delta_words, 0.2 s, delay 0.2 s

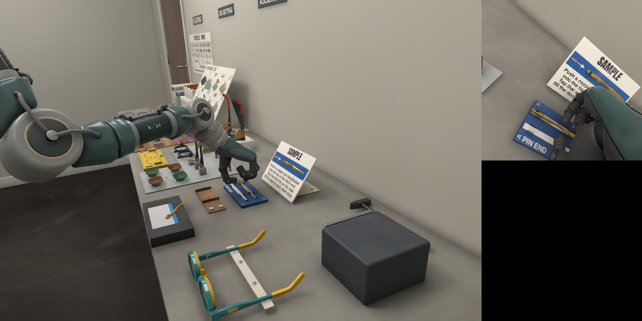R -26 355 779, -1 100 -1, 94 1 34, 7, tips 18 32 107, 18 63 108, 6 44 74, -10 40 66, -21 39 60. Base. Camera 382, -3 35 94, 100 7 0

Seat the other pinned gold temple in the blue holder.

R left 23 up 17 near 69 tipaway 0 close 1t500500500i500500500m500500500r500500500l500500500 B500500500
